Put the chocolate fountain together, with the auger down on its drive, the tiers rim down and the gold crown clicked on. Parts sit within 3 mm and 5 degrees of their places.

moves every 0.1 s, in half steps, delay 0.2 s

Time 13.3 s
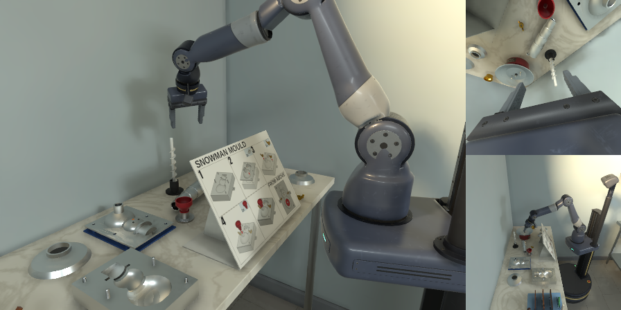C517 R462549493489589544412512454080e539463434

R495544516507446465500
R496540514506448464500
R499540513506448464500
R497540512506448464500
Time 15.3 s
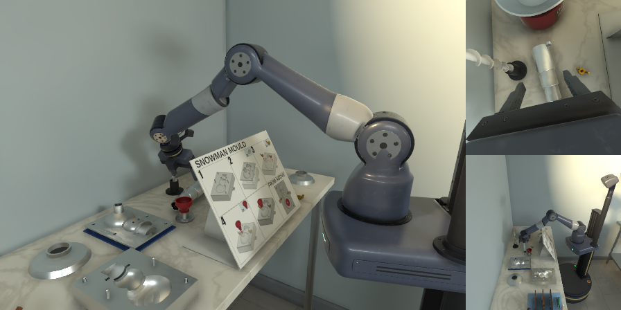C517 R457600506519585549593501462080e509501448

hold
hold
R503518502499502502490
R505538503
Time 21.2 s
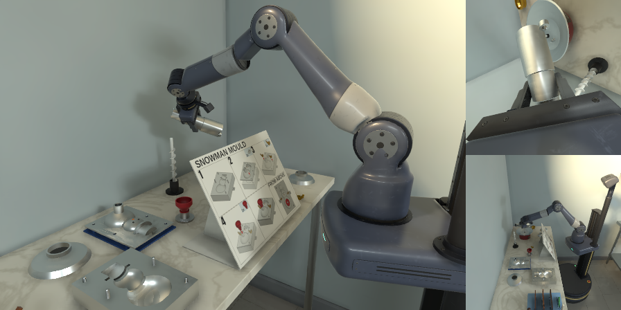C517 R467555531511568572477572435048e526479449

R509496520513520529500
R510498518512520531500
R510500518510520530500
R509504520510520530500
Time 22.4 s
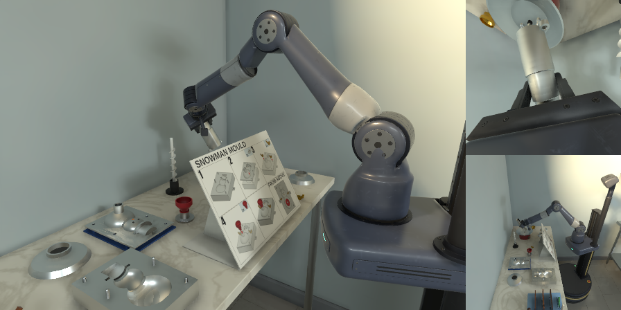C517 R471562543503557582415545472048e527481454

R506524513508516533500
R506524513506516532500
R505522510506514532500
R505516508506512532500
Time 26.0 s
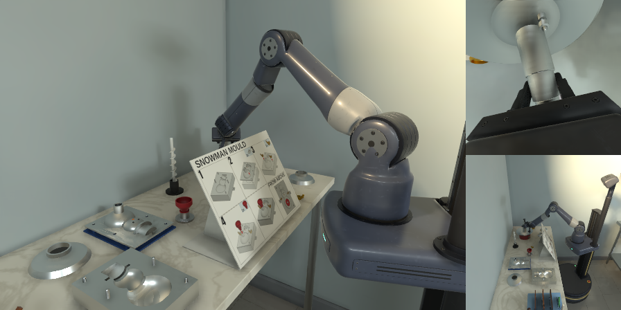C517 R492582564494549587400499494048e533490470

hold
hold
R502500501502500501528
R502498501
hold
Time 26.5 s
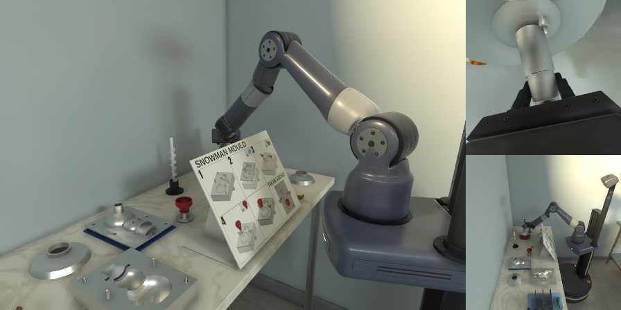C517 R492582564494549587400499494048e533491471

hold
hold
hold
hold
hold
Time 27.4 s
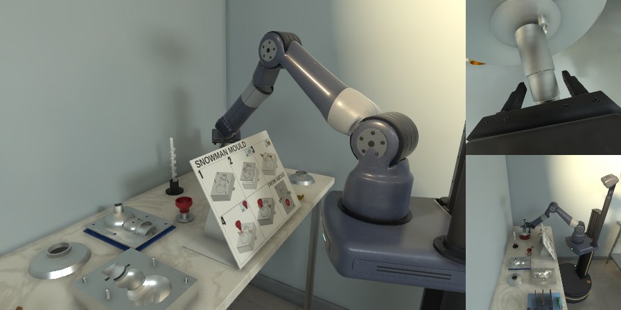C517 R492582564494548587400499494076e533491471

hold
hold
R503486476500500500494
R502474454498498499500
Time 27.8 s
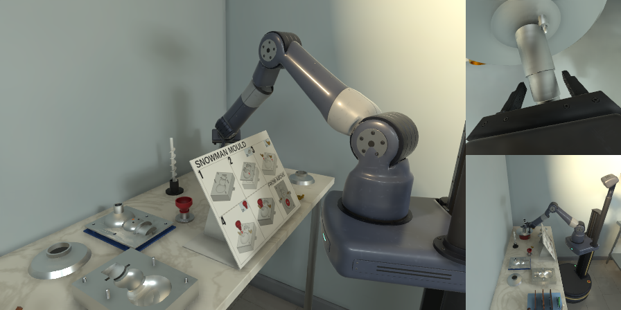C517 R492582564494548587400499494076e533491471

R493460438496492500500
R484456434491486499500
R467456443488478497500
R454462456484472495500
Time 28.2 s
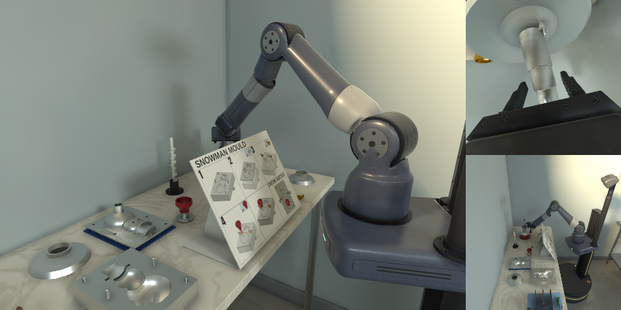C517 R491578556492549587400499491070e534484466

R449466464482468496500
R447468468480468495500
R452476471483470494500
R456480473485472493500
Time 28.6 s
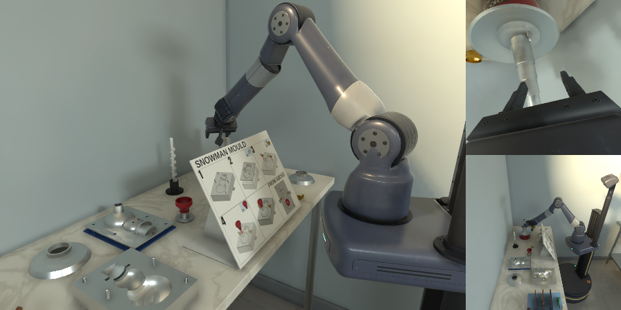C517 R481569545475561576405500469070e539474457

R457484471485472493500
R453486469485470491500
R451488465485470491500
R446490462485468491500
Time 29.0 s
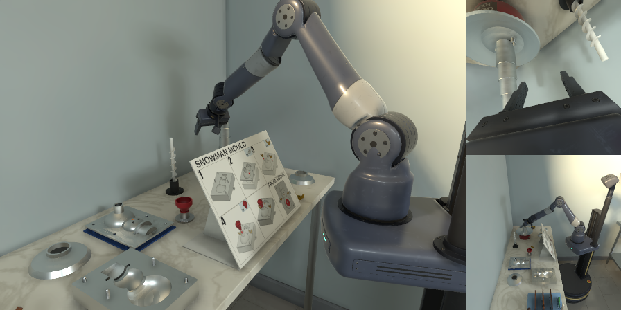C517 R472565540465569564412500452070e540472456

R442494460486466489500
R439496458486466489500
R441498459489472491500
R451498468494482494500
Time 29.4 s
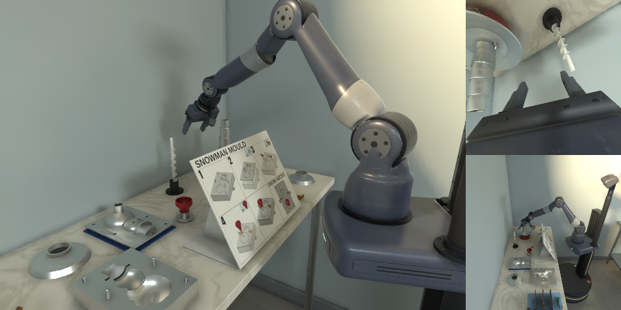C517 R458563532458579545427500431070e537475456

R466500479499490497500
R483498490500496500500
hold
hold
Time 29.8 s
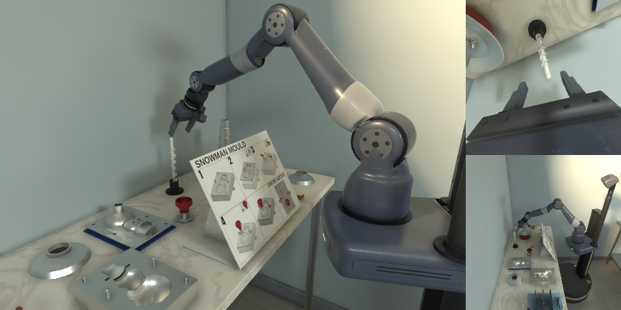C517 R448563526456582537436500423070e533478456

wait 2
R503498499
hold
R504498500
hold
R503498499
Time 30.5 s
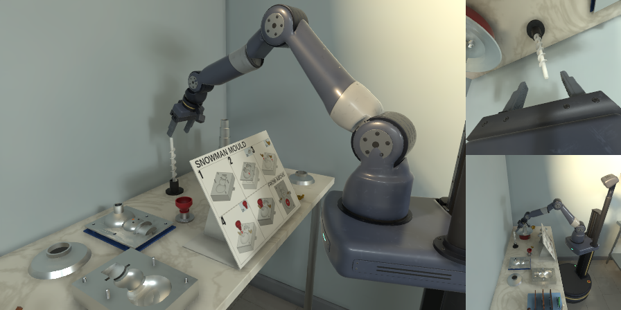C517 R448563526456582537436500423070e533477456

hold
R500500500500500500470
R491510506
R480522514
R473530521
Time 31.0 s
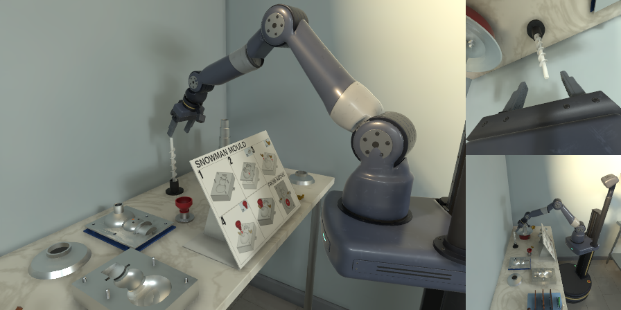C517 R448563526456582537436500423064e532479457

R471532525
R473530521
R478526517
R489512510
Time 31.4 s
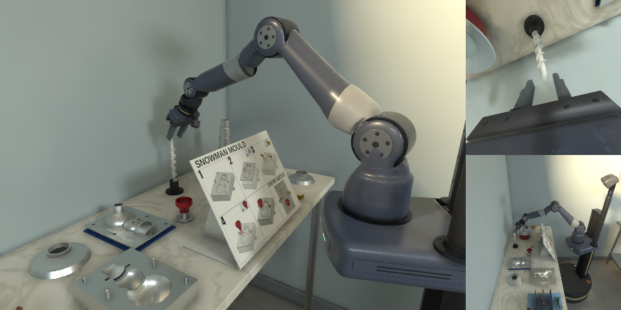C517 R443569531456582537436500423040e528485460

R498504503
hold
hold
R501498498500500500460
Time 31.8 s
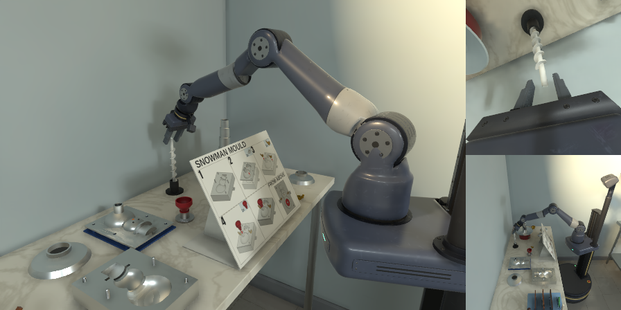C517 R440573533456582537436500423040e525490462

hold
hold
hold
hold
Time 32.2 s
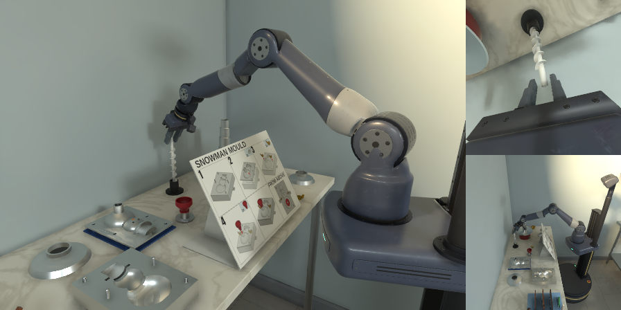C517 R440573533456582537436500423020e525490462

hold
hold
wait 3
R503474499
R503448499
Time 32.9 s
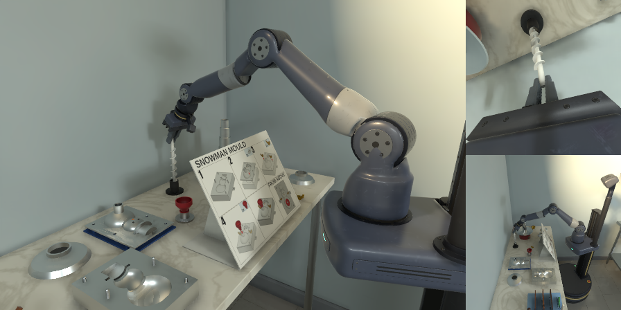C517 R440573533456582536436500423010e525490462

R503420499
R504410500
R511404502500502500500
R518406504500504500500
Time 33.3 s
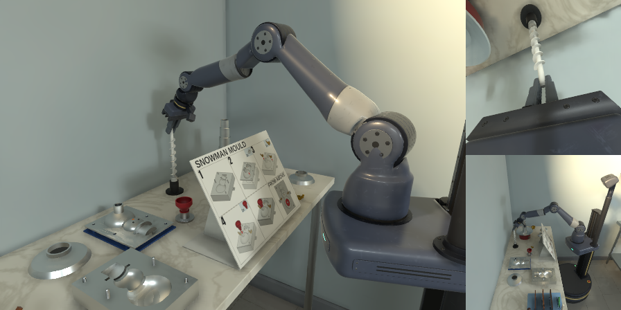C517 R440558533456582537436500423010e528485460

R532414510500506500500
R543420514500508500500
R555426517500510500500
R561434519500512500500
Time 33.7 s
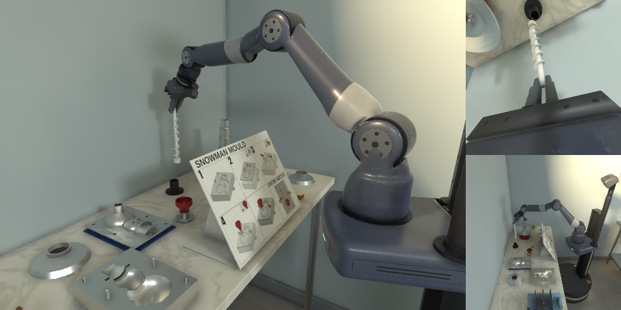C517 R446540535458582538433500426010e534478458

R565440521500514500500
R563440520500512500500
R564438522500512500500
R565440521500514500500
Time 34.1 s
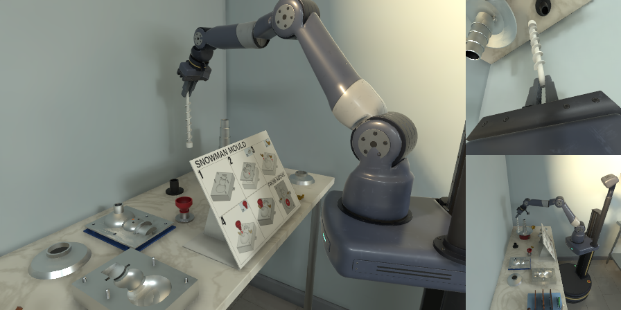C517 R459526540461582542426500433010e542471456

R565440521500514500500
R565440521500512500500
R565440523500514500500
R562442521502514501500
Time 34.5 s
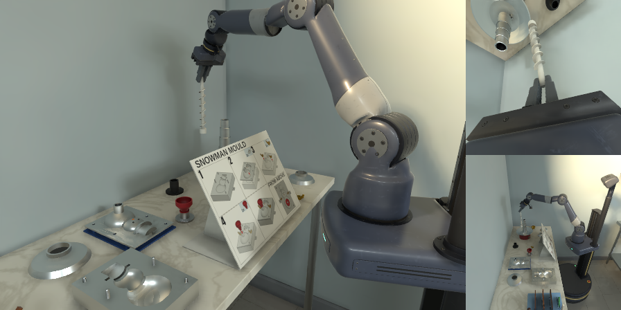C517 R471515544465582545421500439010e547467454

R552454515501510498500
R539464509501506498500
R520480505
hold
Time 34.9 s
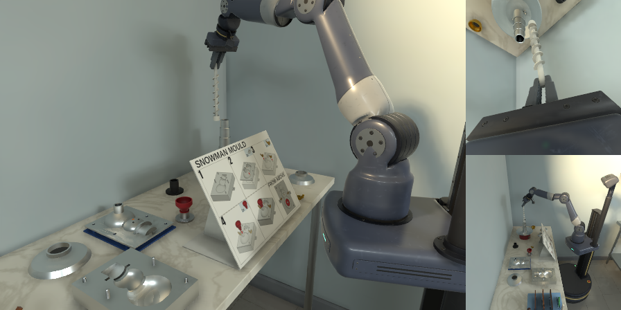C517 R484503548470582548415500447010e553464453

hold
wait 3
R499500497
hold
hold
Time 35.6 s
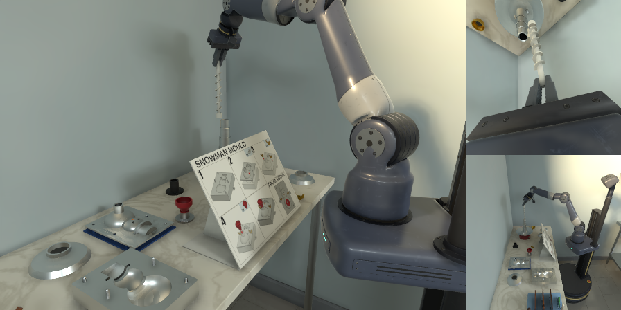C517 R485502549470582549415500447010e553464453

hold
R509498520
R518500539
R522502553499500502500
R522500553
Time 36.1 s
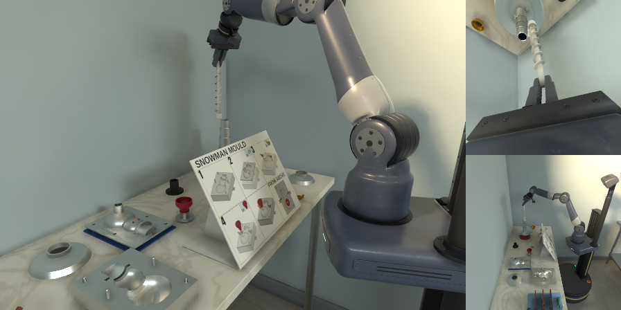C517 R486502551470582549415500447010e553466456

R520502545
R516508535
R509514520
R504520505
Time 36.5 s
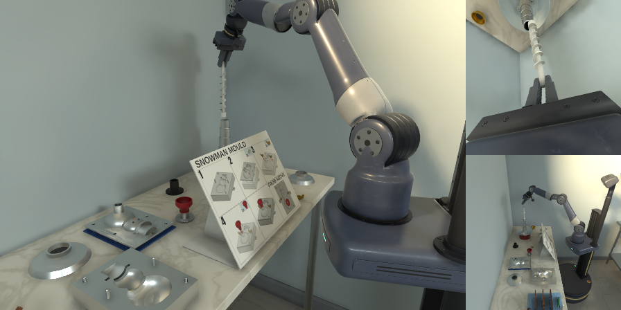C517 R490504562469582548415499447010e552471464

R503522499
R502526497
R501536498
R501546498500496500500
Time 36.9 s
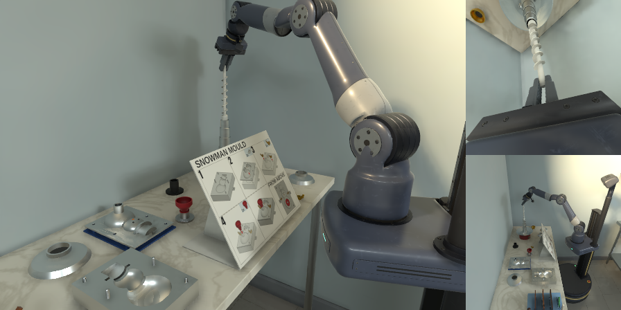C517 R490508564469582548415500447010e553471464

R501558498500494500500
R501564498500494500500
R500570496500494500500
R502572497500494500500
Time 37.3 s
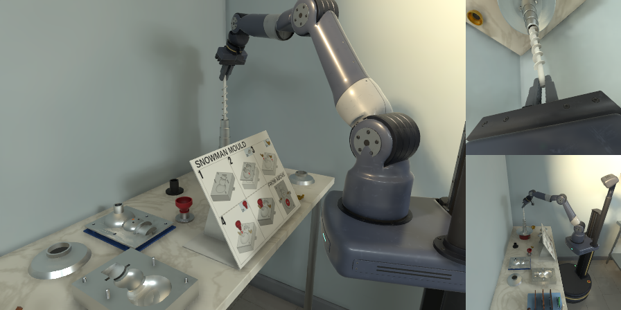C517 R490520564468582547417500444010e553470464

R501570498500494500500
R501572498500494500500
R501572498500494500500
R501564498500494500500
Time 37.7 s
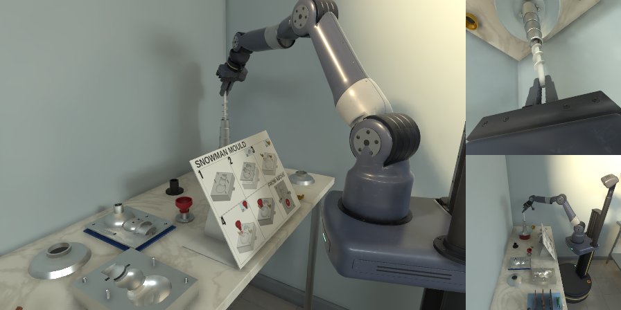C517 R490533564466582546419500441010e553471465

R501552498
R501536498500498500500
R502524497
R502522497
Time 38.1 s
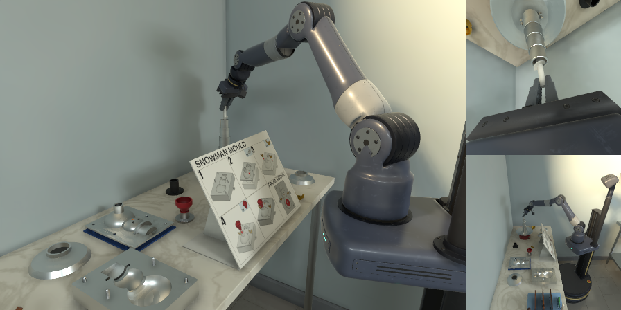C517 R490549564464582545422500438010e552475468

R501522498
R501522498
R501512498
hold
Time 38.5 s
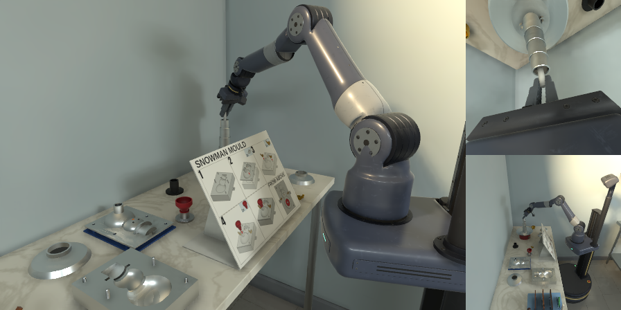C517 R490554563464582544422500438010e551476469

hold
R503502499500512500508
R504500500500528500500
R503500499500538500500
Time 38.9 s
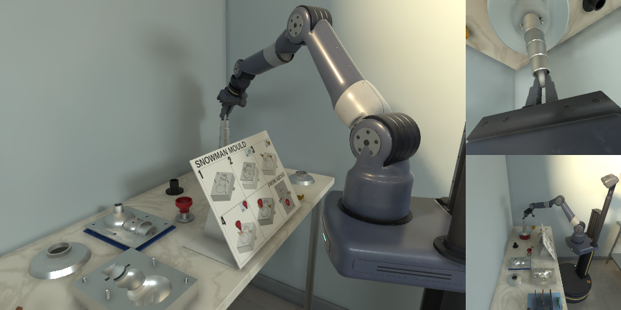C517 R490555564464582545421500439010e551476469

R503500499500544500500
R503500502500542500500
R502500501500536500500
R503498499500524500508
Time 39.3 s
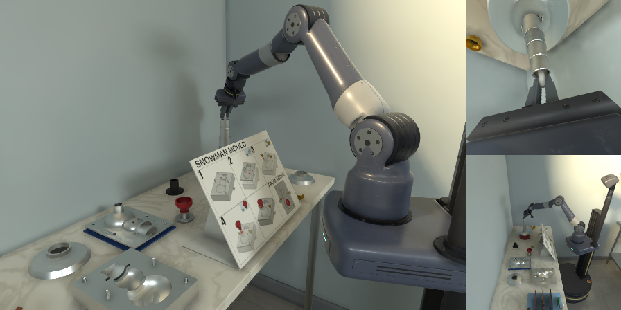C517 R491554564479582553407500463011e547476467

R501498498500508500500
R501500498499486502500
R499500497499470502500
R499500497500466500500
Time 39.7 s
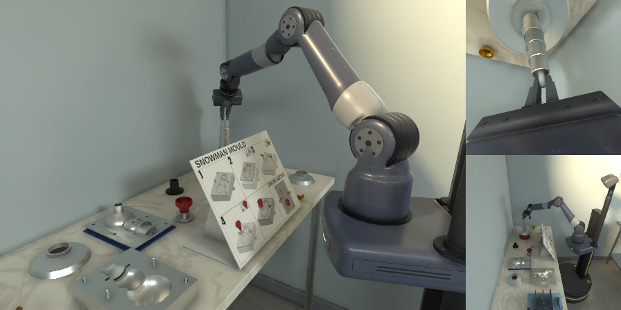C517 R491554564485582556403500475011e546477467

R499498497500468500500
R501498498500480500500
hold
hold
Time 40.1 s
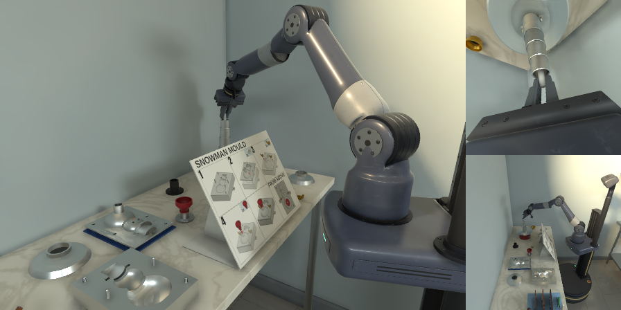C517 R491554564473582551412499453011e549475468

R501498498500500500529
hold
hold
hold
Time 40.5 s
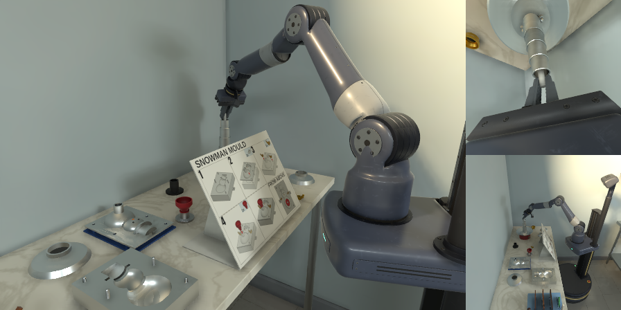C517 R491554564472582550412500452019e549475468

hold
hold
hold
hold
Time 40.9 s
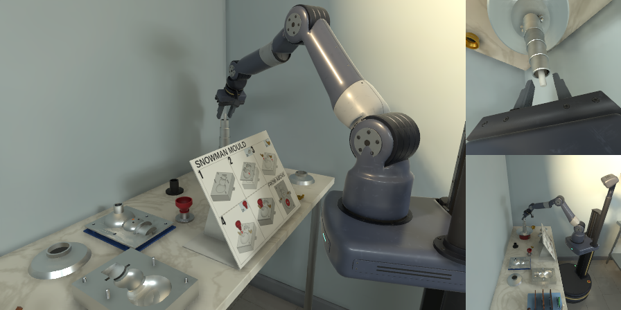C517 R491554564472582550412500452040e549475468

hold
hold
R507478485500500500540
R513460471500500500540
R508454456498502503540
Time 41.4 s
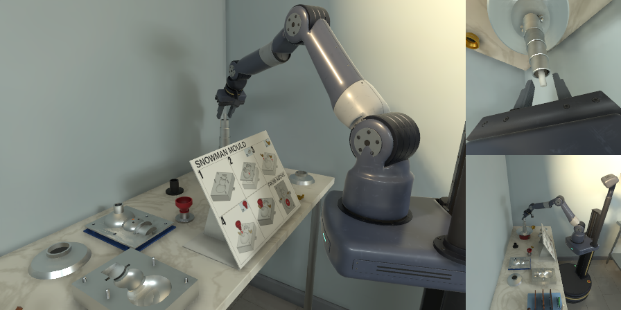C517 R491554564472582550412500452040e550474467

R494466445496506507538
R470488430494510513500
R450510420491512518500
R439524416488514521500
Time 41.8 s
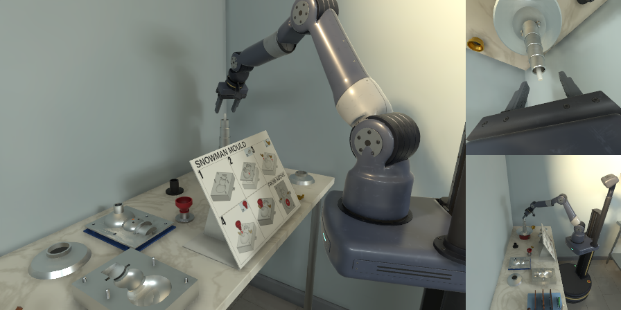C517 R490546553471582550411495455072e552467458

R434526413484516523500
R435526411483518525500
R436526412481520524500
R437526415481520524500
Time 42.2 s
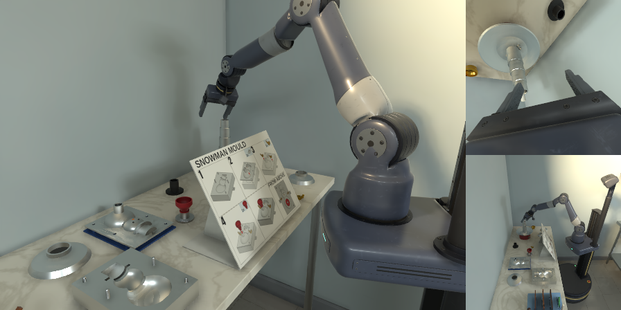C517 R477551535463581546409477467088e548465452

R439524419479520523500
R443522421477520523500
R445522425477522523500
R448522428478522521500
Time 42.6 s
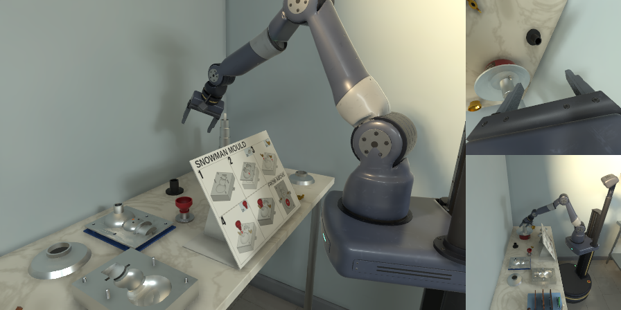C517 R465556519457580541410460483088e545465448

R448522428477520519500
R449522427475520518500
R449520429475522518500
R451518430474522519500
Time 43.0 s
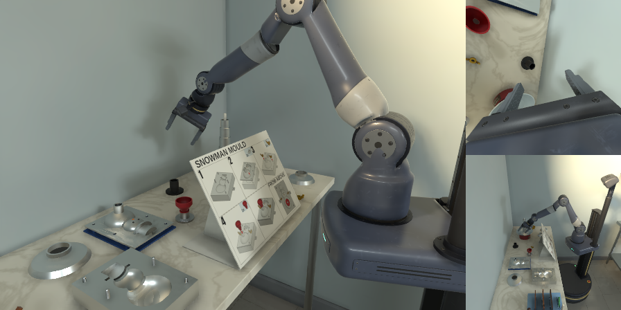C517 R451562502450579534418444508088e538467443

R450520432472520518500
R453520431473520517500
R453518434475522515500
R454518433473522514500
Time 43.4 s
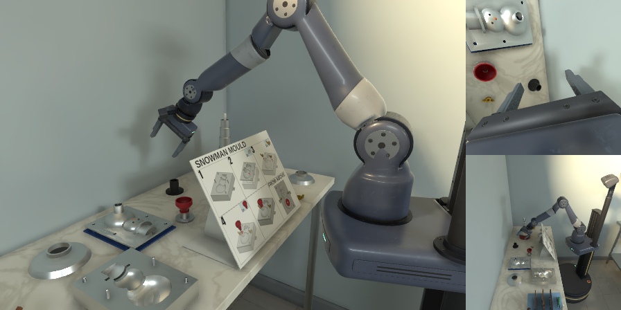C517 R441566489445578528427438530088e533469440

R452518433471520513500
R452520433471520513500
R453520431472520511500
R453518431470520510500
